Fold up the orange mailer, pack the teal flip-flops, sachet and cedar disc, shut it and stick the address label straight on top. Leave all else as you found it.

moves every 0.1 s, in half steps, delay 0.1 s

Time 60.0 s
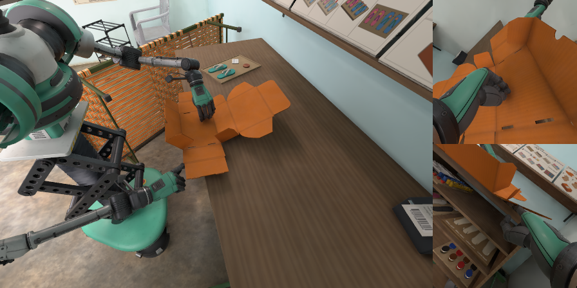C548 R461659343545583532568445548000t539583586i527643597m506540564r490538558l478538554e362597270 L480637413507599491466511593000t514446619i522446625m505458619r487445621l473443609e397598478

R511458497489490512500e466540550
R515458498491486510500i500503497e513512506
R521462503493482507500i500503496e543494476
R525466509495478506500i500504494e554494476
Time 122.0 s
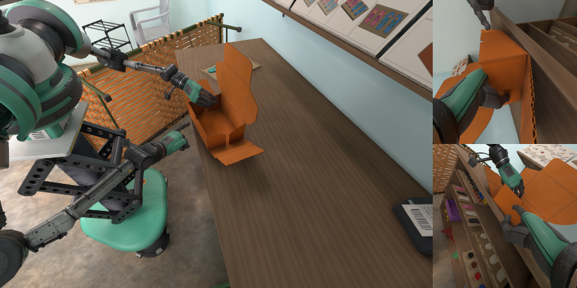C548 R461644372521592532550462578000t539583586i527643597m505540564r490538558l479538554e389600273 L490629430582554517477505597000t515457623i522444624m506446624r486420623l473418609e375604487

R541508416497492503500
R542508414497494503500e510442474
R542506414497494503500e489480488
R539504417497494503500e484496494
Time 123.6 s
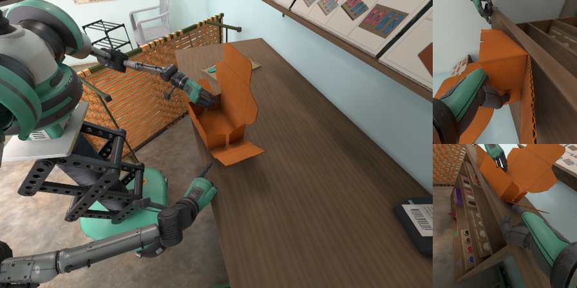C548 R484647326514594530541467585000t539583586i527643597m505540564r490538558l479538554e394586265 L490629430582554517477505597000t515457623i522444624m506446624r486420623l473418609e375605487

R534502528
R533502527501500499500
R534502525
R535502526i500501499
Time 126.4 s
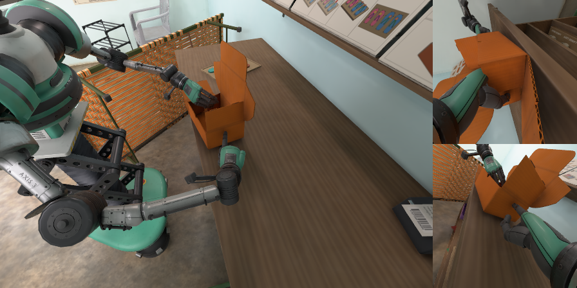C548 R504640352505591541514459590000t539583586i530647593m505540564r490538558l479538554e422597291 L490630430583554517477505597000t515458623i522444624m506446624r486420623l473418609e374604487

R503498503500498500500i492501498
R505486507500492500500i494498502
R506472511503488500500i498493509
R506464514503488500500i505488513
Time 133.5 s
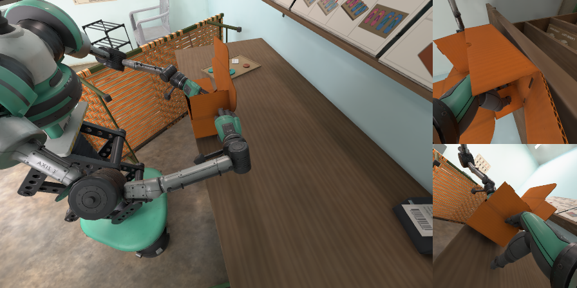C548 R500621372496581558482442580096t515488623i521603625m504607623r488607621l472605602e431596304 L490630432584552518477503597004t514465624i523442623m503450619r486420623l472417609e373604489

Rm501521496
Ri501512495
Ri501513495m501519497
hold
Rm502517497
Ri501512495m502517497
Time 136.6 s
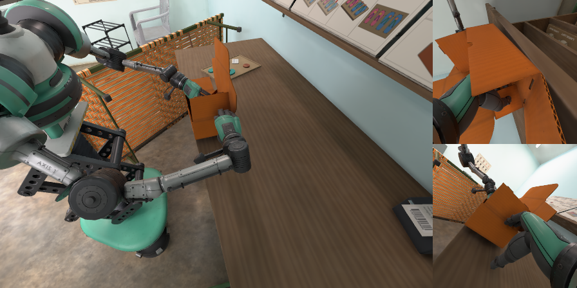C548 R500622372496582557482443580096t515488623i520598626m505601625r488608621l472605602e431596304 L490630432584552518477503597004t515465624i523442623m503450619r486420623l472417609e373604488

Rm501533489
Ri500498501m501533489
R490518520493502502500t500510502i501496502m500505500r500495500l500497502e494504489
R479524508493520505500t500515502i501499501m500491501r501490500l501493504e462520458
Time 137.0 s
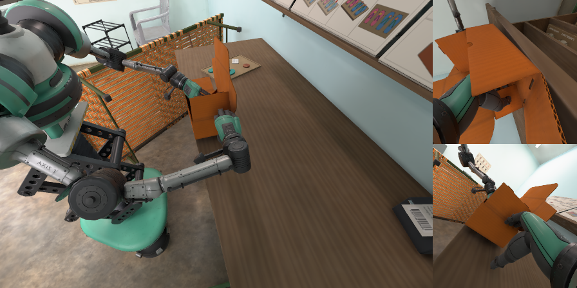C548 R500622372496582557482443580096t515488623i520600625m505603625r487607622l472605602e431596304 L490630432584552518477503597004t515465624i523442623m503450619r486420623l472417609e373604488

R474528499497526506500t500516501i501502499m500488500r501489500l501491504e446530449
R483522492504514504500t500511500i501510498m499488500r500489500l501491504e464520471
R495516488510502504500t500510500i501515497m499488500r500489500l500492503e487510496
R503512481516496501500t500502500i501513497m500501500r500498500l500499501
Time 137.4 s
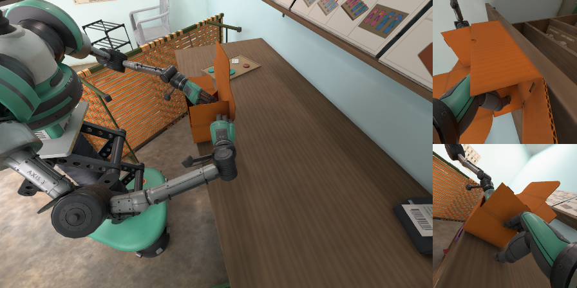C548 R497626370501581559494441581070t515505625i520589628m504590625r487594622l473595607e423600296 L490631431583553518477503597004t515463624i523442623m502448619r486420623l472417609e374605488

R506510473520496502500t500505500i500507498m500504500 Lt505477490i499506497m502507494
R505506464524498503500 Lt504479491
R505502456527498503500t500507500i500497501m500497500r500498500l500498501 Lt504481492
R507500444526494504500t500507500i500496501m500496500l500497501 Lt504482492
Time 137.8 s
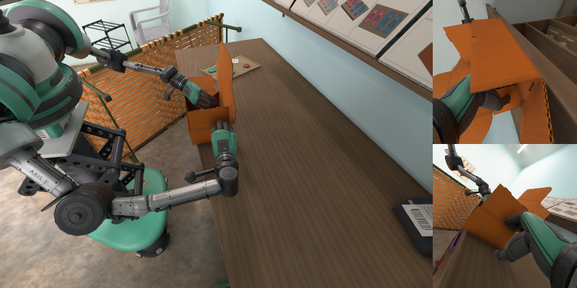C548 R497627365499571571494429571068t515511625i521599626m504590625r487592622l473594607e423602298 L490631430583553518477503597002t515461623i523442622m502447619r485420623l472417609e374605487

R508496440526494504500t500508499i500495500m500495499r500497500l500497501 Lm503508494
R505486443521496503500t500508499i500495500m500496500r500497500l500497501
R502484453516498503500t501508499i500495500m500495500r500496500l500497501
R504486466t501508499i500494500m500495500r500495500l500496500
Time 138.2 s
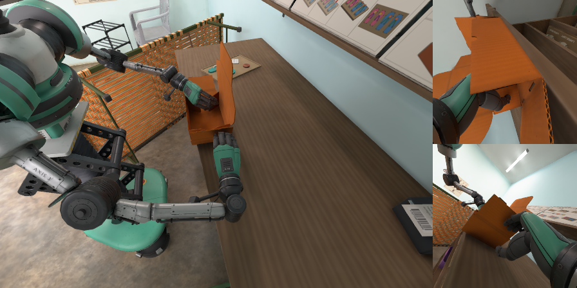C548 R498625354495556583493417556054t515520624i521593627m504584625r487588622l473590609e426600301 L490631430583553518477503597002t515461623i523442622m503447618r485420623l472417609e374605487

R505490480t500491500i500506498m500499500r500500499l500498500
R502494491t499488501i500503498m500499500r500496500l500496500
R500500497500500500500i500497499r500496500
Ri500489499l500497500
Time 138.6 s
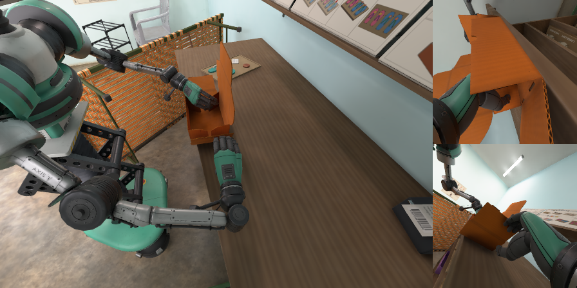C548 R498622349494553585494415553055t515517624i521593626m504581625r487585622l473586609e426599300 L490631430583553518477503597002t515461623i523443622m503447618r486420623l472417609e374605487

Rt500506499i500498500m500499500
Rt501521496i500493500m500495499
Rt500499500i500495500m500501500 L500512500500500500500
Ri500495500 L500510500500500506500
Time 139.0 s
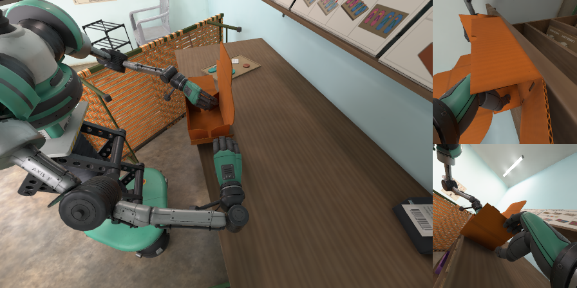C548 R498622349495553585494415553046t515521623i521585625m504579625r488581622l473583609e426599300 L490631430583553518477503597002t515461623i523443622m503447618r486420623l472417609e374605487

Rm500503501 L501508501499500510500
L501506501496500513500
L500506503498500514500
L500504503498500514500
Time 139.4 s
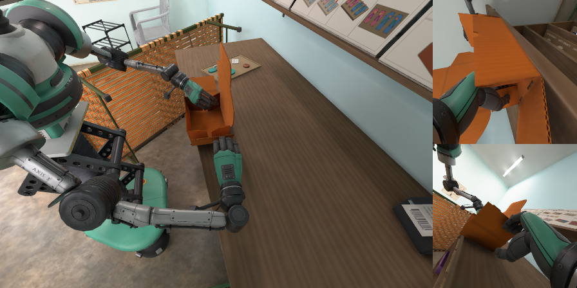C548 R498622348495553585494415553051t515514624i521581625m504581625r488581622l473583609e426599300 L490631430579559517477502597000t514460622i523444622m504447617r486420623l472417609e376603488

L500504503498500511500t505482492i499504498m501507495
Li499504497
Lm501507495
Li500505497m501507495
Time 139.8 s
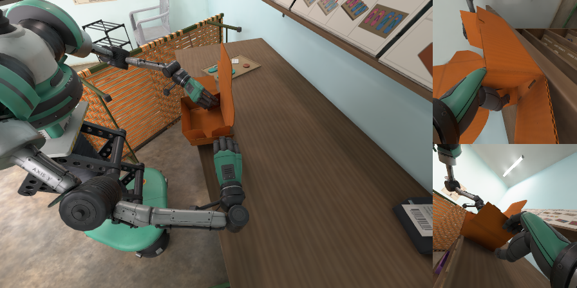C548 R498622348495553585494415553052t515514624i521581625m504580625r488581622l473583609e426599300 L489631431575564517477502597000t514460622i523444621m503447616r486420623l472417609e378602488

Lt505482491
R496486496499500504500t500505500i500496500m500495500r500495500l500496500
R484452485497498516500i500490500m500490500r500490500l500491500
R471422485499498528500t500505500i500493500m500495500r500495500l500495500e465498447
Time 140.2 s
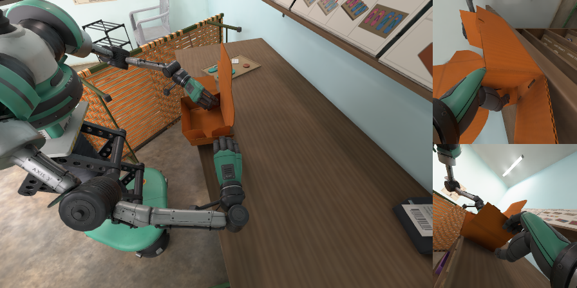C548 R498621348494553584495415553050t515515624i521580625m504579625r488580622l473582609e426599299 L489631431575564517477501597000t514460622i523444620m503447615r485420623l472417609e378602488

R462412498504498541500t500504500i500495500m500495500r500495500l500496500e462500447
R456418519507496546500t500504500i500497500m500497500r500497500l500497500e462504458
R454428542504496544500t500504500
R452444559495498533500t500502500
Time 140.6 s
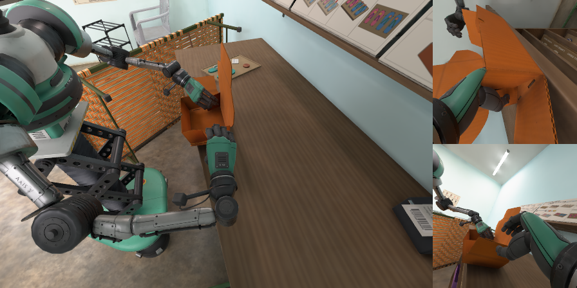C548 R490603348478548585517416552036t515521624i521571625m504571625r488572622l472574609e418599289 L489631431575564517477501597000t514460621i523444620m503447615r485420623l472417609e378602488

R453466573482500511500t501509498i500495499m500497499
R459490576471500490500t500501500i501500500m500500499
R470510567466502475500i500501500m500501500
R482522553464502465500e506476484
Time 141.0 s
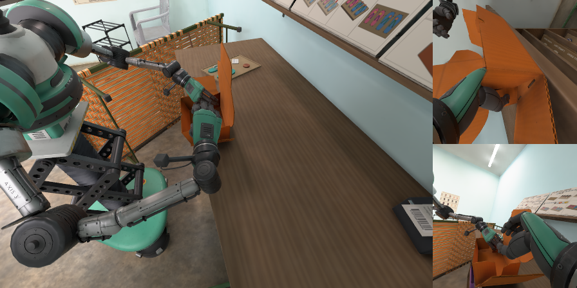C548 R480596363472556578525426562026t516527623i521567625m504568625r488571622l472573609e413598283 L489631431575564517477501597000t514460621i523444620m503447615r485420623l472417609e378602488

R491528540464500459500e509474484
R493530532465500458500
R494532527464500459500
R496532523461502460500
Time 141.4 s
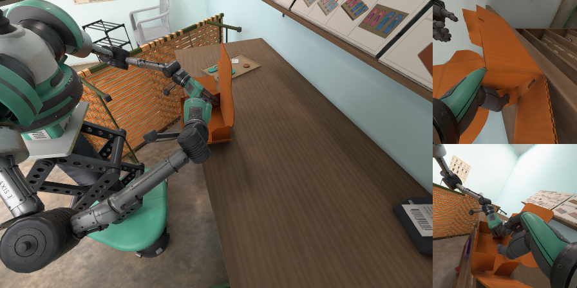C548 R477602372491580559506441581031t515524624i521570625m504570625r488571622l472573609e414594280 L489631431575564517477501597000t514460621i523444620m503447615r485420623l472417609e378602488

R495532520461502462500
R492530517458502465500
R492530517457504470500
R492524515462506477500
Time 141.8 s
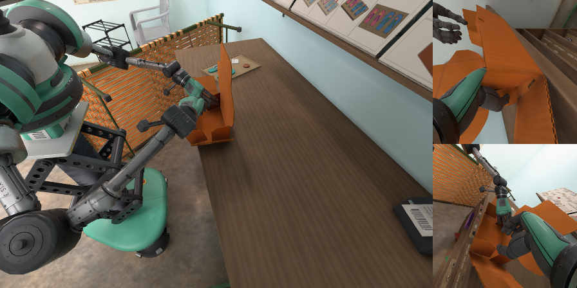C548 R477610375516593532494468595031t515524624i521570625m504570625r488571622l472573609e417589279 L489631431575564517477501597000t514460621i523444620m503447615r485420623l472417609e378602488

R496512507479504487500
hold
hold
hold
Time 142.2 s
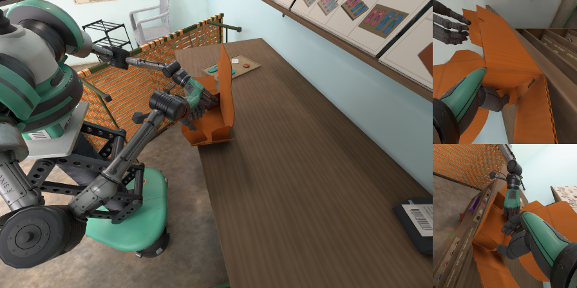C548 R476613377526595515494486599031t515524624i521570625m504570625r488571622l472573609e420587280 L489631431575565517477501597000t514460621i523444620m503447615r485420623l472417609e378602488

hold
R501512499t500504500i500496500m500496500r500495500l500496500
R500524497t500505500m500495500l500495500
R500530497i500496500l500495500
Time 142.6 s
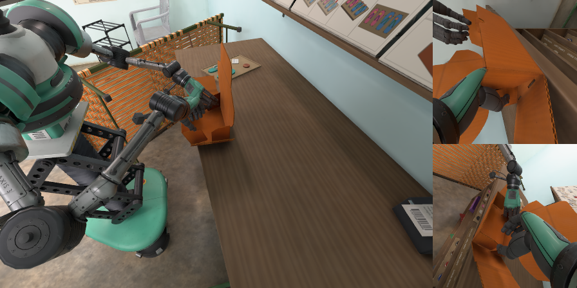C548 R476614376526595515494486599030t515524624i521569625m504569625r488569622l472572609e419588280 L489631431575565517477502597000t514460621i523444620m503447615r485420623l472417609e378602488

R500530497t501509498i500496499m500498499
R500530497t500501500i500499500m500499500
R500526497t500506498i500497499m500498499
R499516499t499497501i500501501m500500501
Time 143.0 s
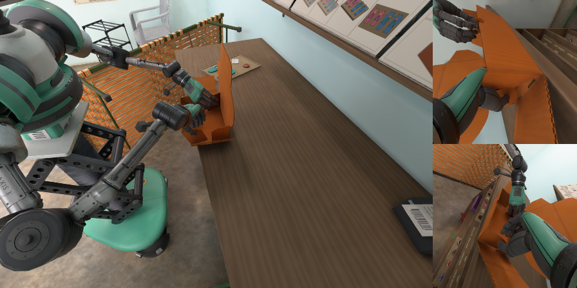C548 R476620376526595515494486599017t516532623i521564625m504565625r488566622l472567609e418589279 L489631431575565517477502597000t514460621i523444620m503447615r485420623l472417609e378602489

hold
R500500500
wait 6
Rt500505500i500494500m500494500r500495500l500494500
hold
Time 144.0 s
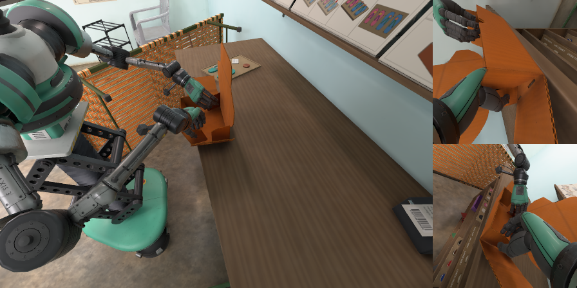C548 R476623375526595515494486599021t515529624i521565626m504565626r488566622l472567609e417590279 L489631431575565517477501597000t514460621i523444620m503447615r485420623l472417609e378602489

Rt500505500i500493500m500494500r500494500l500494500
Rt500504500i500493500m500494500r500494500l500494500
Rt500504500i500493500m500494500r500494500l500494500
Rt500504500i500493499m500494499r500494500l501494500
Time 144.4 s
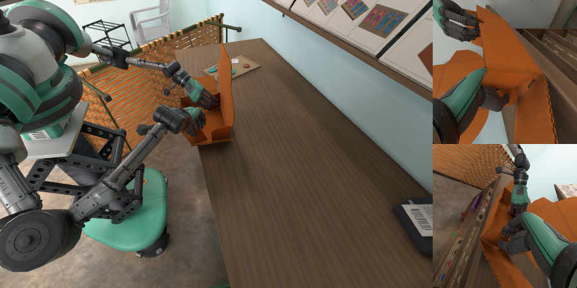C548 R476623375526595515494486599007t515535624i521557626m504558626r488559622l472559609e417590279 L489631431575565517477501597000t514460621i523444620m503447615r485420623l472417609e378602489

Rt500505500m500495499r500494500l501496500
Rt500502499m500499499r500494500l500495500
R501500499t501508497i500495498m500499499r500494499l500495500
Rt501513495i499492497m500498498r500496499
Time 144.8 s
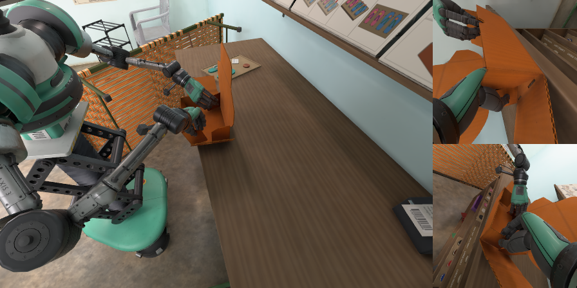C548 R476623375526595515494486599000t515537625i521553626m504552625r487551622l472553610e417590279 L489631431575565517477501597000t514460621i523444620m503447615r485420623l472417609e378602489

Rt502515495i499492497m500497499
Rt501515495i499492497
hold
Rr501497499
Rt501514495
R501500501499500501500
R506502503499500504500
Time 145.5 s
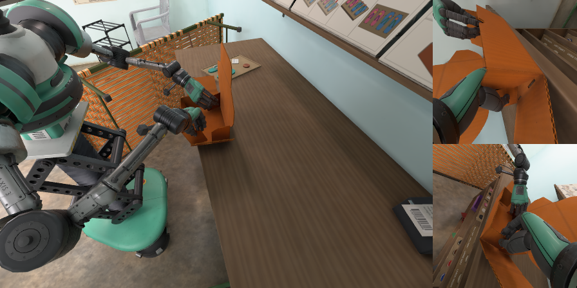C548 R476623375526595515494486599000t515538624i521552626m504552625r487549622l472549610e417590279 L489631431575565517477501597000t514460621i523444620m503447615r485420623l472417609e378602489

R512506505500500508500
R516508506499498510500
R516510506498498511500
R516512506499498513500
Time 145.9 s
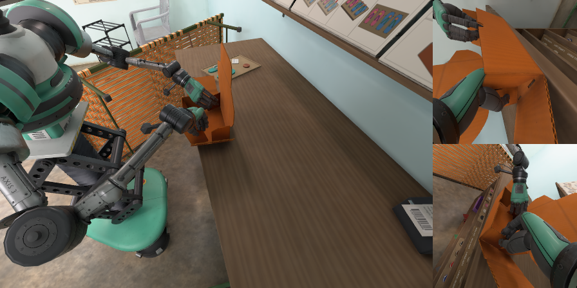C548 R478623376521597515494486599000t515538624i521551626m504552625r487550623l472549610e419591282 L489631431575564517477501597000t514460621i523444620m503447615r485420623l472417609e378602488

R516512506499498513500m501497498r501495498
R516514506499500513500
R513514506499500510500
R510514504
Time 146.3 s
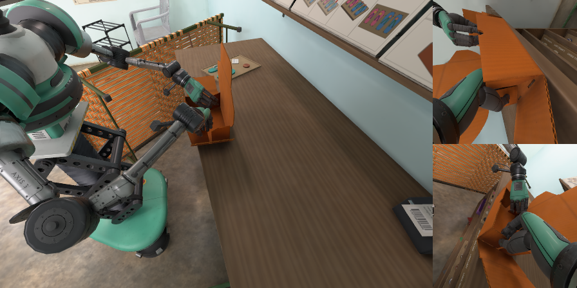C548 R481625377512598515494486599000t515538624i521551625m504552625r487551623l472549610e423592287 L489631431575564517477501597000t514460621i523444620m503447615r485420623l472417609e378602488

R506514503500500503500
hold
hold
R500510500 L500504500499506501500
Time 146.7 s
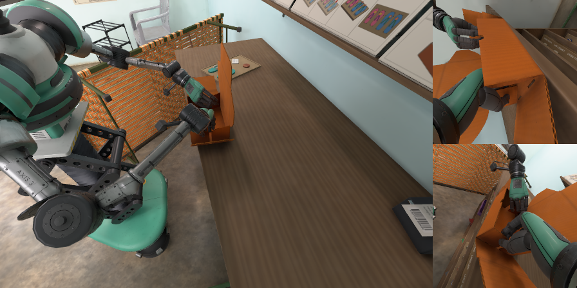C548 R483626378509598515494486599000t515538624i521551625m505553625r487549623l472549610e424593289 L489631431575564517477502597000t514460621i523444620m503447615r485420623l472417609e378602489

R503510500 L499504504499512501500
R504512501 L497504506500518500500
R504514501 L499504507500520500500
L499504507499518501500
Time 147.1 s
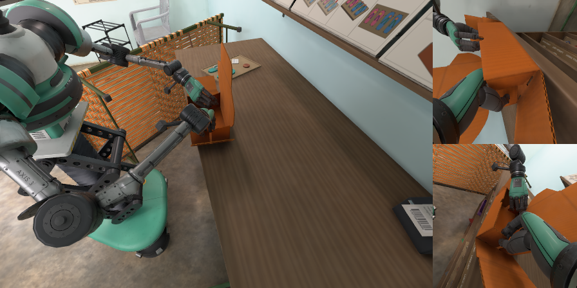C548 R483626378509598515494486599000t515539624i521551625m505553625r487549623l472549610e424593289 L489631431576564511484501599000t514460621i523444620m503447615r485420623l472417609e378599491

L500504506499516501500
L500504503499510501500
Rt500513495i499494498m500495498r501495498
hold
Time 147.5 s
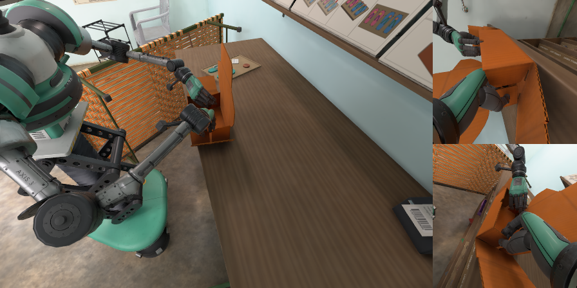C548 R483626378510598515494486599000t516539624i521551625m505553625r487549622l472549610e424593289 L489631432577564503495502600000t514460621i524444620m503447615r485420623l472417609e379596493

hold
hold
hold
L501506499500502497500
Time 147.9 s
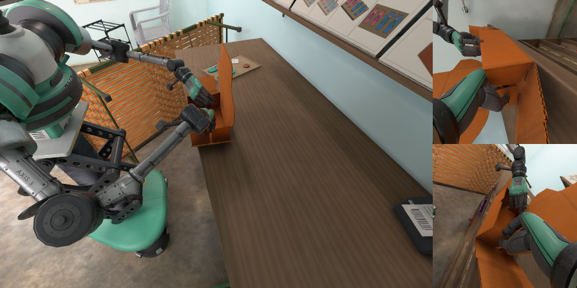C548 R483626378510598515494486599000t515538624i520551626m505552625r487548622l472549610e424593289 L488631432576564503495502600000t514460621i524444620m503447615r485420623l472417609e379596493

L501510499501502496500
L499512499501502496500
L499514499500502494500
L499516499
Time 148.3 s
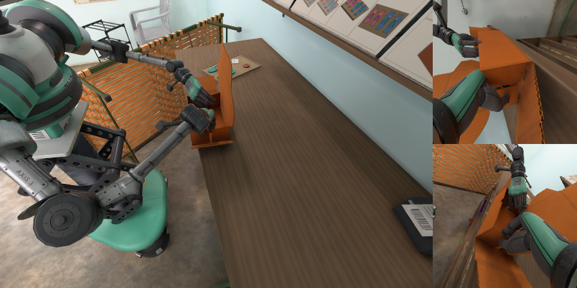C548 R483626378510598515494486599000t515538624i520551626m505552625r487548622l472549610e424593289 L488631432579561502496501600000t514460621i524444620m503447615r485420623l472417609e378596493

L497518500500500497500
hold
hold
hold
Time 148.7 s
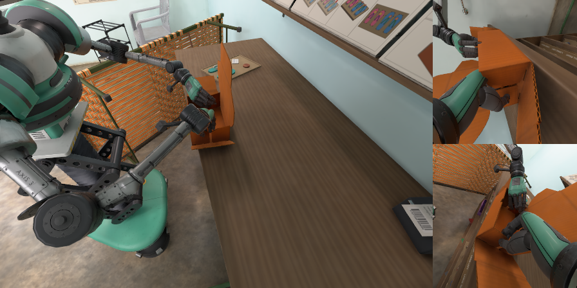C548 R483626378510598515494486599000t515538624i520551626m505552625r487548622l472549610e424593289 L488631432580560503496501600000t514460621i524444620m503447615r485420623l472417609e377596493

R504508501t499511496i500495498
R504504501t500505499i500498499m500498499r500498499
R504502501t500499500i500501500m500501500r500501500
R503496500l500501500
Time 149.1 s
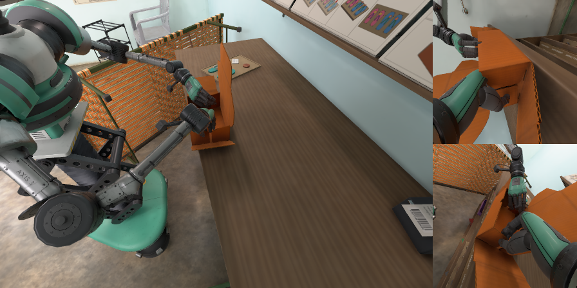C548 R483626378509598515494486599000t515538624i521551626m505553625r487548622l472549610e425593290 L488632432579561503495501600000t514460621i524444620m503447615r485420623l472417609e377596493

R500474500t500499500i500502500m500502500r500502500l500502500
R499450499t500499500i500502500m500502500r500502500l500503500
R497440500t500497500i500504500m500504500r500504500l500505500 L499516499
R497446500t500491500i500512500m500510500r500510500l500515500
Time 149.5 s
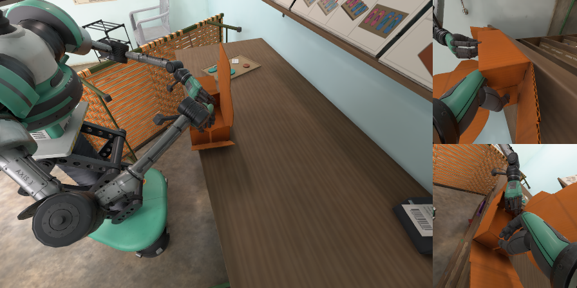C548 R483619378509598515494486599004t515536624i521554626m504555625r487550622l473551609e425591289 L488632432579561502496502600000t514459621i524444620m503447615r485420623l472417609e377596493

R500466500i500512500m500510500r500514500e508482497
Rt500495500l500508500
Ri500503500r500508499l500506500
R500502500
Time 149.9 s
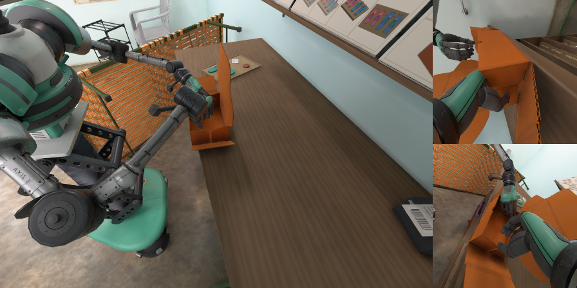C548 R482613378510598515494486599023t515528624i521566626m504565625r487564622l472565610e427588288 L488632432579561502496502600000t514459621i524444620m503447615r485420623l472417609e377596493

R501498496t500498500i500501500m500502500r500503500l500504500
R509482466497498500500t500493500i500507500m500507500r500507500l500508500 L499516499501502496500
R516466431496498499500t500488500i500512500m500513500r500512500l500513500 L499514499502502491500
R519460413497498497500t500488500i500512500m500512500r500512500l500512499 L500514500502500489500
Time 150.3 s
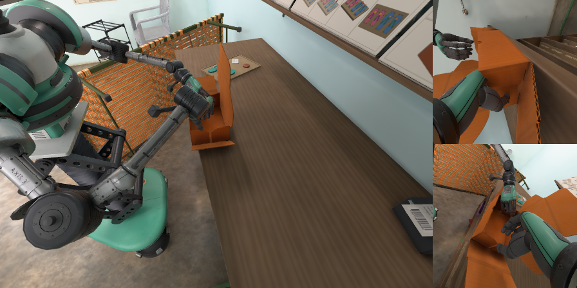C548 R483610373510599514493487599032t515524624i521570626m504570625r487571622l472573610e427587287 L488632432580560502496501600000t514459621i524444620m503447615r485420623l472417609e377596493

R519466410498496496500 L499514499501500490500
R521478408501494499500 L499516499501502490500
R522492407506496500500l500501500
R522508407513498501500
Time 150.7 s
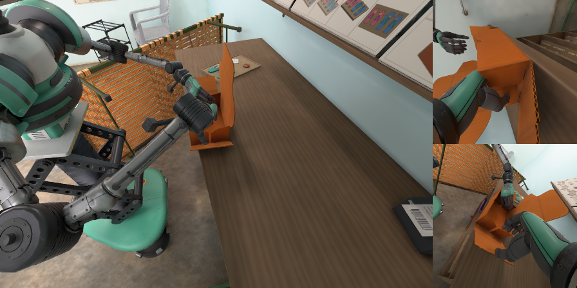C548 R487604352512598515490486599051t515514624i521580626m504580625r487581622l472583609e422581279 L489631432582557502496501600000t515459621i524444620m503446616r485420623l472417609e377596493

R521526411520498505500
R519548428533498508500
R516562450544500510500
R510564477549502512500e485542514 L499518499501500493500
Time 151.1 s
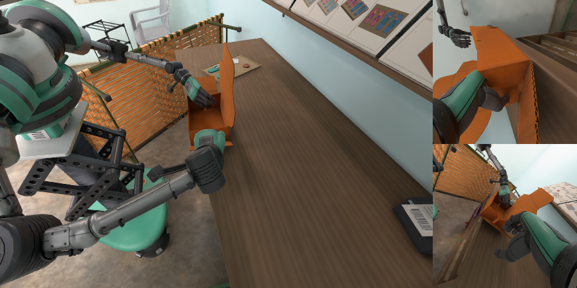C548 R491611336508593535490466594052t515513624i521580626m504580625r487581622l472583609e415582273 L489631432582557502496501600000t515459621i524444620m503446616r485420623l472417609e377596493

R506558500550502510500e494548524
R504550514550500510500
R501542520550500510500
R501532523549498509500
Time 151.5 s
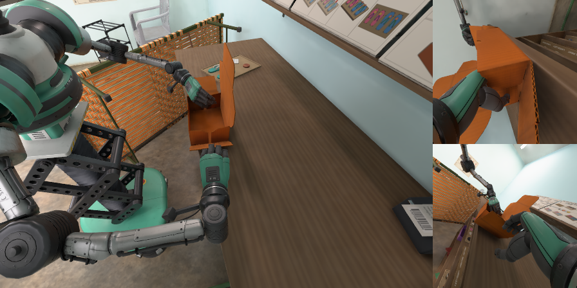C548 R491621337503574568494433574052t515513624i521580626m504580625r487581622l472583609e413593279 L489631432582557503496501600000t515459621i524444620m503446616r485420623l472417609e377597493

R500524521546498506500
R502514515529500504500
R502506507
hold
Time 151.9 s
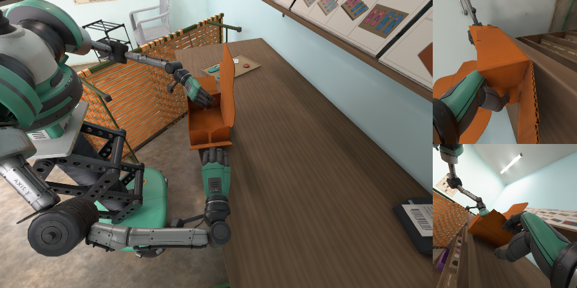C548 R491625341501553585497415553052t515513624i521580626m504580625r487581622l472583609e415602289 L489631432582557503496501600000t515459621i524444620m503446616r485420623l472417609e377597493

hold
hold
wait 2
R504502501
hold
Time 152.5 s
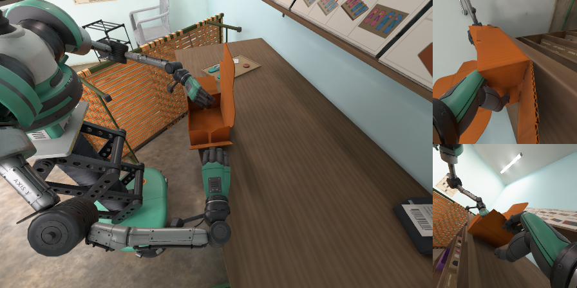C548 R491625341500553585497415553052t515513624i521580626m504580625r487581622l472583609e415602289 L489631432582557503496501600000t515459621i524444620m503446616r485420623l472417609e377597493

hold
R501500501
hold
R497496506501500501500t500495500i500505500m500505500r501505500l500505500
R489488515501502501500t500489500i500511500m500511500r501511500l501507500
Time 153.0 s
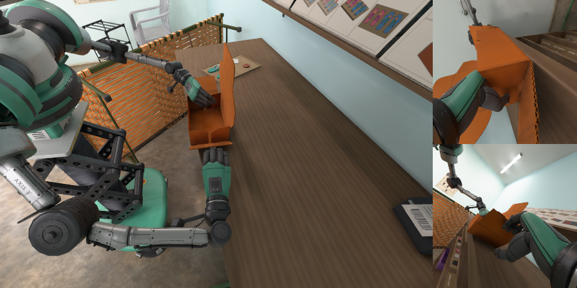C548 R491625341500553585497415553052t515513624i521580626m504580625r487581622l472583609e416602289 L489631432582557503496501600000t515459621i524444620m503446616r485420623l472417609e377597493

R488480522500502500500t500484500i500515500m500515500r500515500l501510498
R492478527496502499500t500483500i500517500m500517500r500514500l500511496
R496478531494502500500t500484499m500516500r500515500l499513494
R495480536493500499500i500509498l499510495e494492489
